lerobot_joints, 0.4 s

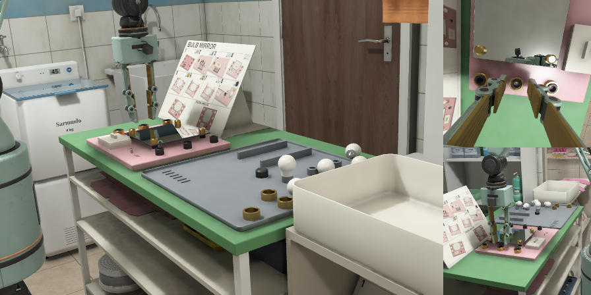R joints -2 20 138 0 22 -86, 513 17 77, 1 0 -100, -100 2 -1, 47. Torso joints 51. Base. Camera -170 -1557 430, 50 82 -27, 84 -54 -7
{"j1.pos": -2.1, "j2.pos": 19.9, "j3.pos": 138.1, "j4.pos": -0.5, "j5.pos": 21.6, "j6.pos": -86.1, "grip.pos": 27, "t1.pos": 50.7, "forward.pos": 0.0, "left.pos": 0.0, "turn_left.pos": 0.0}

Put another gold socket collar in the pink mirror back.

{"j1.pos": 8.5, "j2.pos": 18.4, "j3.pos": 137.0, "j4.pos": -0.1, "j5.pos": 24.6, "j6.pos": -80.5, "grip.pos": 26, "t1.pos": 50.6, "forward.pos": 0.0, "left.pos": 0.1, "turn_left.pos": 0.0}
